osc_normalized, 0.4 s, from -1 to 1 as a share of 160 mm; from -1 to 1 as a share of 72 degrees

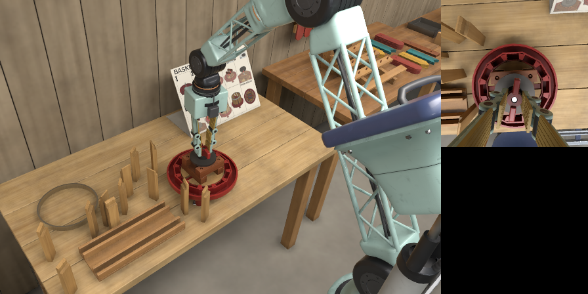R 750 -19 181, 0 0 -100, -19 -98 0, 29. Base. Camera -66 687 1096, 55 -53 -64, -66 -75 6

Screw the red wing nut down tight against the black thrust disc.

[0.000, 0.000, 0.000, 0.000, 0.001, -0.373, 1.00, 0.000, 0.000, 0.000]
